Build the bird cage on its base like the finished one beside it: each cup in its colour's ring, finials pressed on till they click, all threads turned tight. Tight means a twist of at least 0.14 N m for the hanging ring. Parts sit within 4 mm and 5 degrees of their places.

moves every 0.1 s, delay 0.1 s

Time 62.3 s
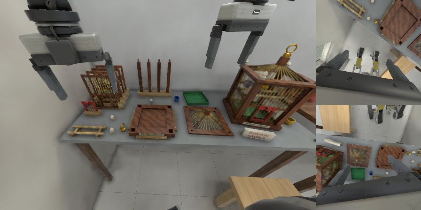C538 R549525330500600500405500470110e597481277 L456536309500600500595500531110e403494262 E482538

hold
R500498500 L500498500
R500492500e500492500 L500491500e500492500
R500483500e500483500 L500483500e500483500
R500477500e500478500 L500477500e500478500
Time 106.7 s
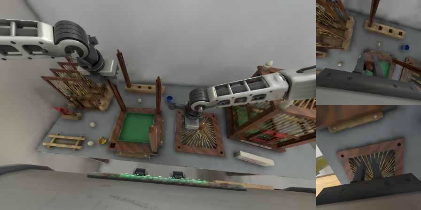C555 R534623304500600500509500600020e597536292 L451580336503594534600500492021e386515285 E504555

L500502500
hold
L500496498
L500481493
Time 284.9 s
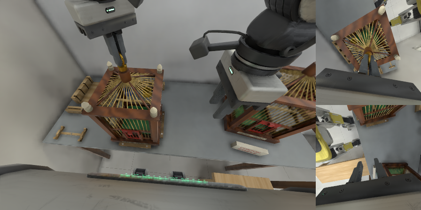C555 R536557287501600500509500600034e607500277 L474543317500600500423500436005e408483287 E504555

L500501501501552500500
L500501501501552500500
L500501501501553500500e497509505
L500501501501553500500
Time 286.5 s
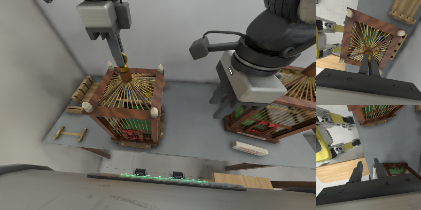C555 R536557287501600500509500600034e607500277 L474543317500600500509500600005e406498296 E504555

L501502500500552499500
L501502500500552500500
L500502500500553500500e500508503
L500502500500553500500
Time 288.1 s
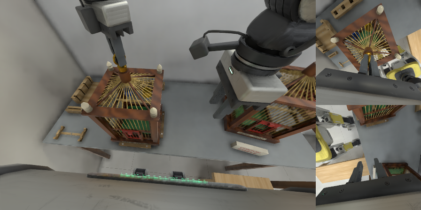C555 R536557287501600500509500600034e607500277 L474543317500600500555500416005e407510301 E504555

L500502500500515500500
hold
hold
L500500500
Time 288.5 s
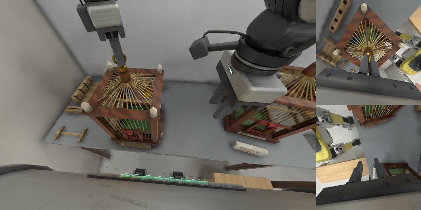C555 R536557287501600500509500600034e607500277 L474543317501600500535500406005e407510301 E504555

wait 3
L500501500500478500540
L500502500500457500540
L500502500500449500533
L500501500500448500500e498490496
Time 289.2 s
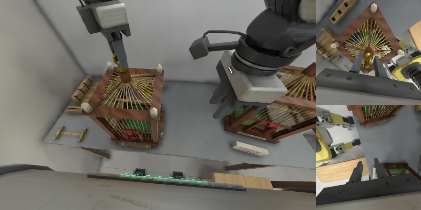C555 R536557287501600500509500600034e607500277 L474544317500600500562500422045e406509301 E504555

L500500500500447500500
L500500500500448500500
L500500500500448499500
L500500500500448499500e498490495
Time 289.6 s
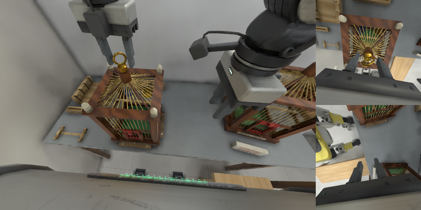C555 R536557287501600500509500600034e607500277 L474544317500600501599500489050e406506300 E504555

L500500500500448500500
L500499500500447500500
L500500500500447499500
L500500500500448499500e498490494
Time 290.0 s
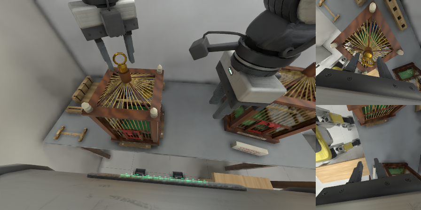C555 R536557287501600500509500600034e607500277 L474544317500600501578500563050e406502298 E504555

L500500500499448500500
L500500500499448500500
L500500500500448500500
L500500500500448500500e500489494
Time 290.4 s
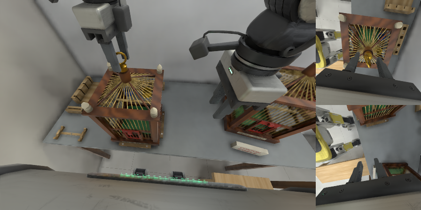C555 R536557287501600500509500600034e607500277 L474544317500600500511500599050e405498296 E504555

L500500499500448500500
L500500500500448500500
L500500500500448500500
L500500500500448500500e501488494
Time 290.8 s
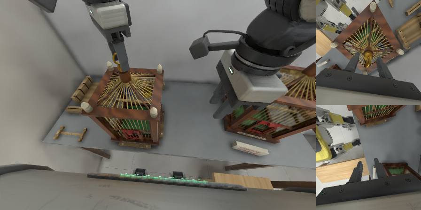C555 R536557287501600500509500600034e607500277 L474544317500600500430500572050e406493293 E504555

L500500500500448500500
L500500500500448500500
L500500500500448500500e503488493
L500499500500448500500
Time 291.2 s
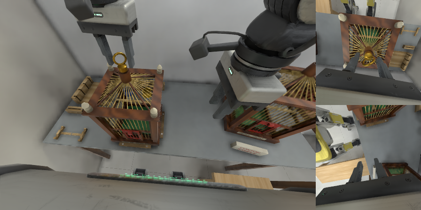C555 R536557287501600500509500600034e607500277 L474544317500600500401500511050e406489291 E504555

L501499500500448500500
L500500500500448500500
L500500500500448500500e505486491
L500500500500448500500
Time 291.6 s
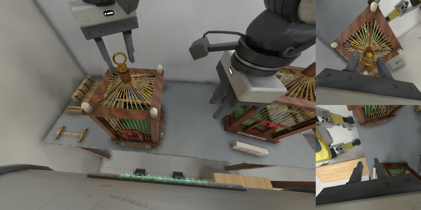C555 R536557287501600500509500600034e607500277 L474544317500600500422500438050e408484288 E504555

L500500500500448500500
L500500500500448500500
L500500500500448500500
L500500500500451500500e510482487
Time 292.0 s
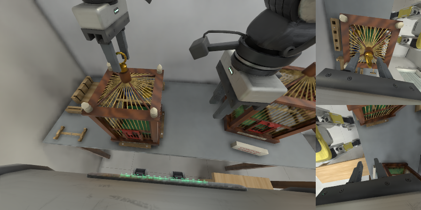C555 R536557287501600500509500600034e607500277 L474544317500600500489500401050e410478284 E504555

L500500500500469500500
hold
hold
hold
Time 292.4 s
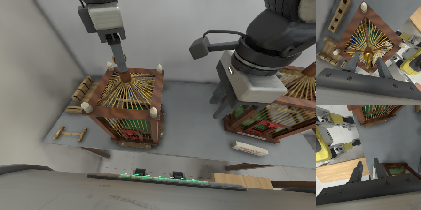C555 R536557287501600500509500600034e607500277 L474544317500600500535500406050e413473281 E504555

L500500500500500500460
L500500500500500500460
L500500500500500500460
L500500500500500500480
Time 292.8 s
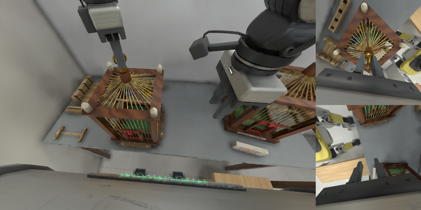C555 R536557287501600500509500600034e607500277 L474544317500600500535500406012e413473281 E504555

hold
hold
L500502500500504500500
L500502500500522500500
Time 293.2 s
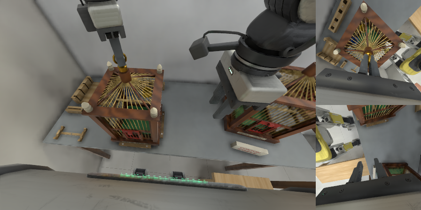C555 R536557287501600500509500600034e607500277 L474543317500600500533500406005e413474281 E504555

L500502500500542500500
L500502500500551500500
L500503500500553500500e493513509
L500503500500553500500
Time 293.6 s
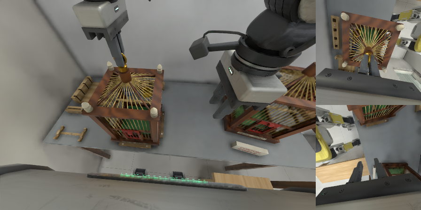C555 R536557287501600500509500600034e607500277 L474543317500600500476500403005e411478284 E504555

L499503501500553500500
L499503501500553500500
L500503500500553500500e495512507
L500503500501553500500
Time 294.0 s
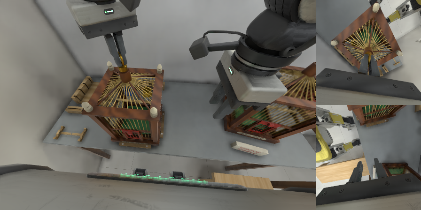C555 R536557287501600500509500600034e607500277 L474543317500600500414500448005e408483288 E504555

L500503501501553500500
L500503501500553500500
L500503501500553500500e497511506
L500503501501554500500
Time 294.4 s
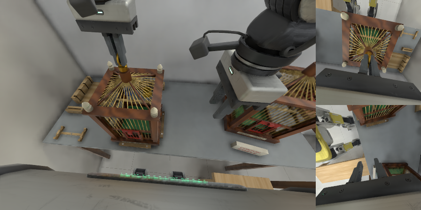C555 R536557287501600500509500600034e607500277 L474543317500600500403500524005e407488291 E504555

L500503500501554500500
L500503501500553500500
L500503501500553500500e498510505
L500503500500553500500
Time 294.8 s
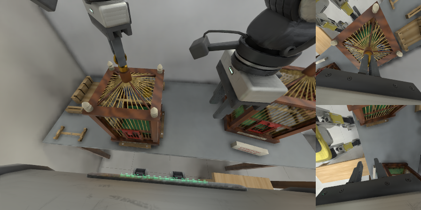C555 R536557287501600500509500600034e607500277 L474543317500600500449500586005e406493294 E504555

L500503500500553500500
L500503501500553500500
L500503501500553500500e499510505
L500503500500553500500
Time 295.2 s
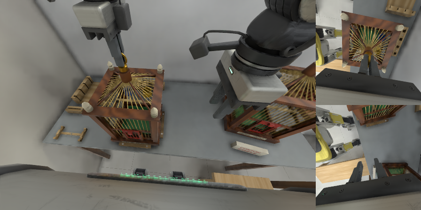C555 R536557287501600500509500600034e607500277 L474544317500600500524500597005e406498296 E504555

L500503500500553500500
L500503500500553500500e500510504
L500503500500553500500
L500503500500554500500
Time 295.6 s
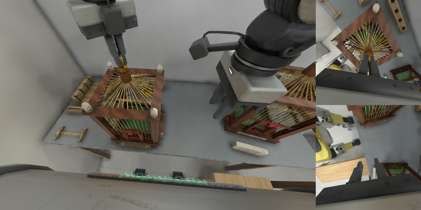C555 R536557287501600500509500600034e607500277 L474544317500600500586500552005e406501298 E504555

L500503500500554500500e500509504
L500503500500553500500
L500503500500553500500
L500503500500553500500e501509503
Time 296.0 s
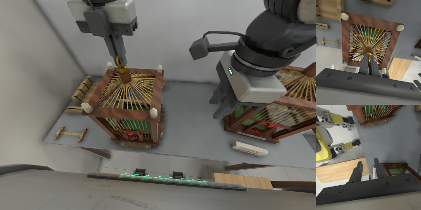C555 R536557287501600500509500600034e607500277 L474544317500600500597500476005e406505299 E504555

L500503501500553500500
L500503500500553500500
L500503500500550500500
L500503500500532500500e499504501
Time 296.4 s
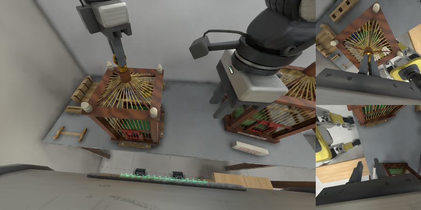C555 R536557287501600500509500600034e607500277 L474543317500600500552500415005e406509301 E504555

hold
hold
hold
L500500500
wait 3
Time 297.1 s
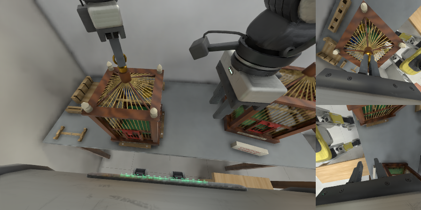C555 R536557287501600500509500600034e607500277 L474544317500600500535500406005e407509301 E504555

L500502501500479500540
L500503501500457500540
L500503500500448500540
L500501500500448500511e497489495
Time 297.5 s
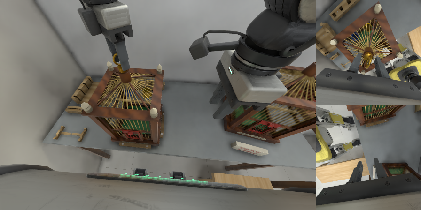C555 R536557287501600500509500600034e607500277 L474544317500600500570500428046e406509301 E504555

L500500500500448500500
L500499500500448500500
L500500500500448499500
L500500500500447499500
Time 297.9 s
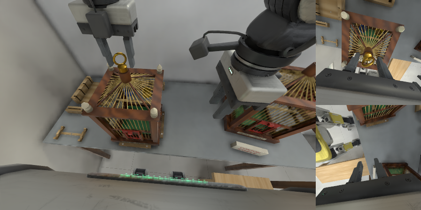C555 R536557287501600500509500600034e607500277 L474545317500600500600500508050e406504299 E504555

L500500500500447500500e499489495
L500499500500448500500
L500500500500448500500
L500500500500448500500
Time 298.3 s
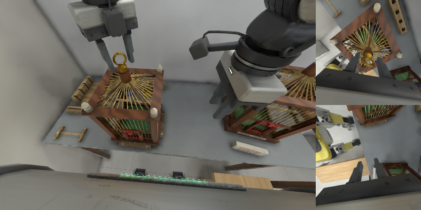C555 R536557287501600500509500600034e607500277 L474544317500600500564500577050e405500297 E504555

L500500500500448500500e500490495
L500500500500448499500
L500500500500448499500
L500500500500448500500e501489495
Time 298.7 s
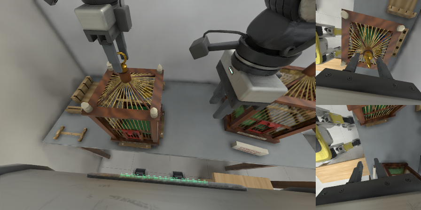C555 R536557287501600500509500600034e607500277 L474544317501600500501500600050e405497295 E504555

L500500500500448500500
L500500500500448500500
L500500500500448500500
L500500500500448500500e502488494
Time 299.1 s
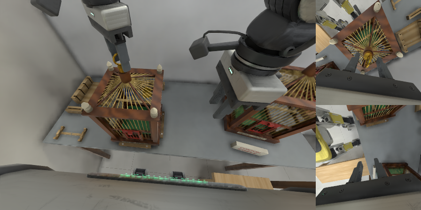C555 R536557287501600500509500600034e607500277 L474545317500600500430500572050e406493293 E504555

L500500500500448500500
L500500500500448500500
L500500500500448499500e503488493
L500500500500448499500
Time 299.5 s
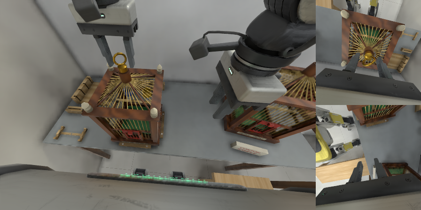C555 R536557287501600500509500600034e607500277 L474545317500600500400500502050e407489291 E504555

L500499500500448500500
L500500500499448500500
L500500500500447500500e505486491
L500500500500447500500
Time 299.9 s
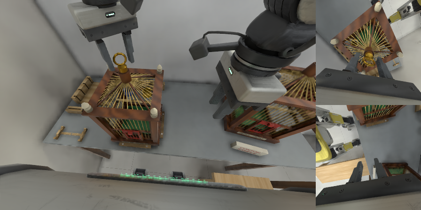C555 R536557287501600500509500600034e607500277 L474545317500600500428500430050e408484288 E504555

L500500500500448500500
L500500500500448500500
L500500500500448500500e508485489
L500500500500452500500
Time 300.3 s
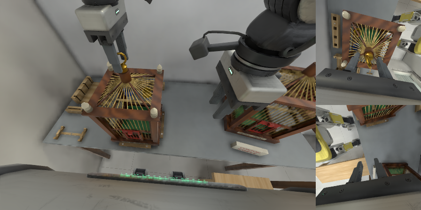C555 R536557287501600500509500600034e607500277 L474545317500600500499500400050e411478284 E504555

L500500500500470500500e507489492
L500500500500489500500
hold
hold
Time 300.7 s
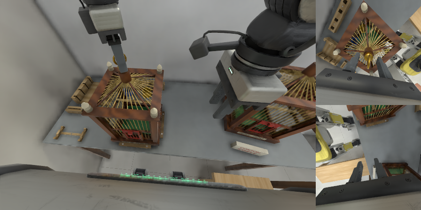C555 R536557287501600500509500600034e607500277 L474544317500600501536501407050e414473281 E504555

L500500500500501500460
L500500500500501500460
L500500500500500500471
hold
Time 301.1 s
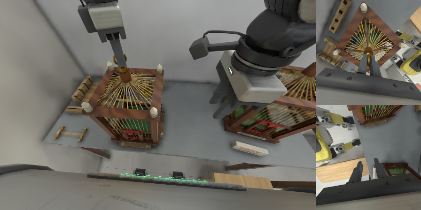C555 R536557287501600500509500600034e607500277 L474544317500600501535501406005e414473281 E504555

hold
hold
L499503500500504500500
L499503500500522500500
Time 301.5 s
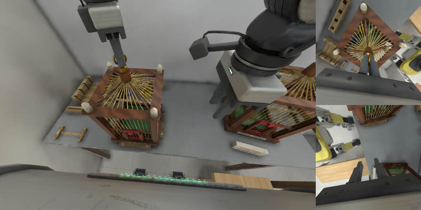C555 R536557287501600500509500600034e607500277 L474544317500600500533500406005e413473281 E504555

L500503500500542500500
L500503500500551500500
L499503501500552500500
L499503501500553500500e494513509
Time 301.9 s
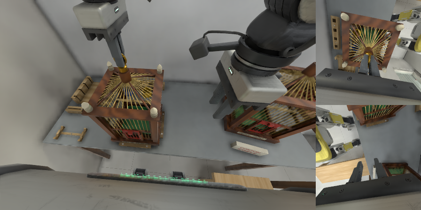C555 R536557287501600500509500600034e607500277 L474544317500600500476500403005e411477284 E504555

L500503500501553500500
L500503500501553500500
L500503501501553500500
L500503501501553500500
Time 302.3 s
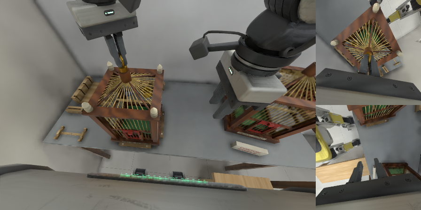C555 R536557287501600500509500600034e607500277 L474544317500600500414500448005e408483288 E504555

L500503501501553500500e497511507
L500503501501554500500
L500503501501554500500
L500503501501553500500
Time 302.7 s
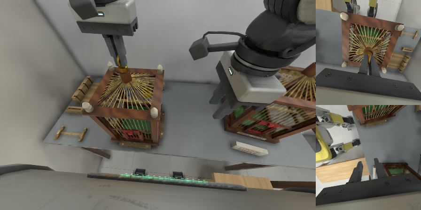C555 R536557287501600500509500600034e607500277 L474544317500600500403500525005e407488291 E504555

L500503501501553500500e497511505
L500503501501553500500
L500503501501553500500
L500503501500553499500e498511505
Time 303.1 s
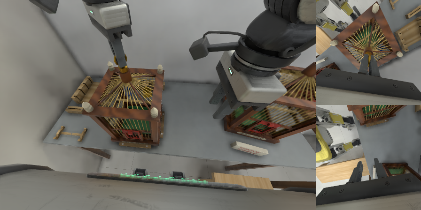C555 R536557287501600500509500600034e607500277 L474544317500600500449500586005e406493294 E504555

L500503501500553499500
L501503500500553500500
L501503500500553500500
L500503500500553499500e500510504
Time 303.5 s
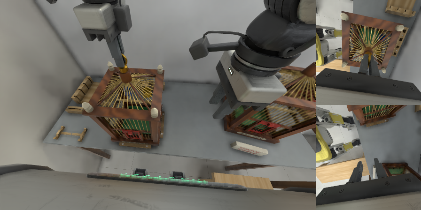C555 R536557287501600500509500600034e607500277 L474544317500600500524500597005e406497296 E504555

L500503500500554500500
L500503500500554500500
L500503500500553500500e499510504
L500503500500553500500
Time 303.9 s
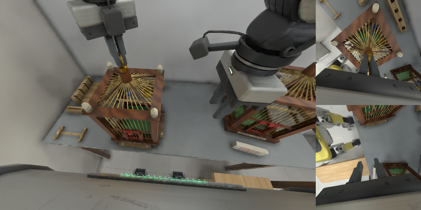C555 R536557287501600500509500600034e607500277 L474544317500600500586500551005e406502298 E504555

L500503500500553500500
L500503500500553500500e500509503
L500503500500553500500
L500504500500553500500
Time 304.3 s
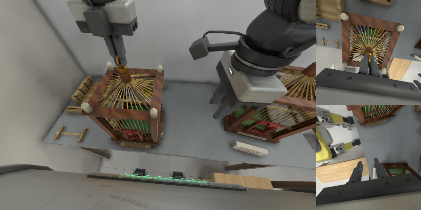C555 R536557287501600500509500600034e607500277 L474544317500600500597500476005e406505299 E504555

L500504500500553500500e501508503
L500504500500553500500e501507503
L500504500500550500500e501508503
L500504500500532500500
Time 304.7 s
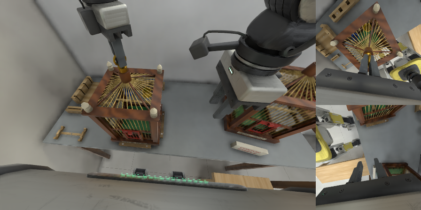C555 R536557287501600500509500600034e607500277 L474544317500600500552500415005e406508301 E504555

L499503500500512500500
hold
hold
L500500500
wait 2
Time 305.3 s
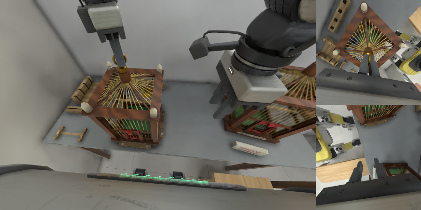C555 R536557287501600500509500600034e607500277 L474544317500600500535500406005e406509301 E504555

hold
L500502501500479500540
L500503501500457500540
L500503500500448500536
L500501500500448500500e498490496
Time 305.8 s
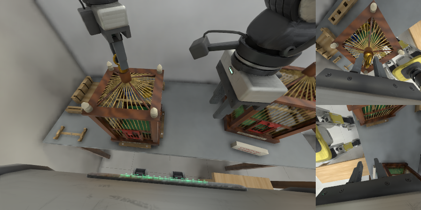C555 R536557287501600500509500600034e607500277 L474545317500600500562500422044e406509301 E504555

L500500500500448500500
L500500500500447500500
L500500500500447499500
L500500500500448499500e498489494
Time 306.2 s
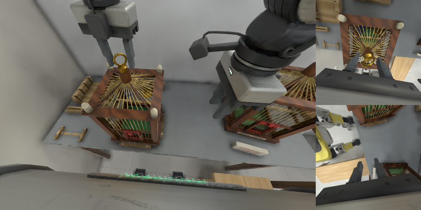C555 R536557287501600500509500600034e607500277 L474545317500600500600500499050e406505299 E504555

L500500500500448500500
L500499500500448500500
L500500500500448500500
L499500500500448500500
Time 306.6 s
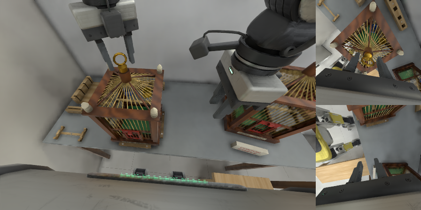C555 R536557287501600500509500600034e607500277 L474545317500600501578500562050e405501297 E504555

L500500500500448499500e499491495
L500500500500448499500
L500500500500448500500
L500500500500448500500e501488494
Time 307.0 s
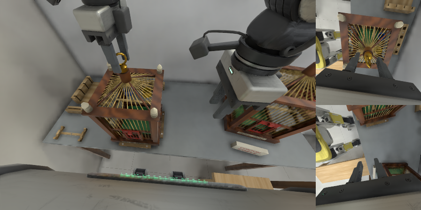C555 R536557287501600500509500600034e607500277 L474545317500600500511500599050e405497295 E504555

L500500500500448500500
L500500500500448500500
L500500500500448500500
L500500500500448499500e502488494
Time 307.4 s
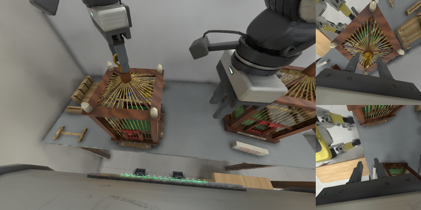C555 R536557287501600500509500600034e607500277 L474545317500600500438500578050e406493293 E504555

L500500500500448499500
L500500500500448500500
L500500500500448500500
L501500500500447500500e504487492
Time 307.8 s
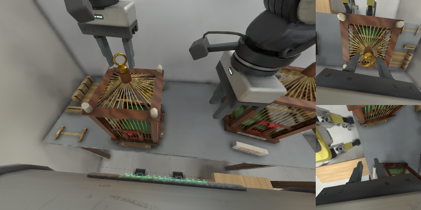C555 R536557287501600500509500600034e607500277 L474545317500600500401500512050e406489291 E504555

L500500500500447500500
L500500500500448500500
L500500500500448499500e505487492
L500500500500448499500
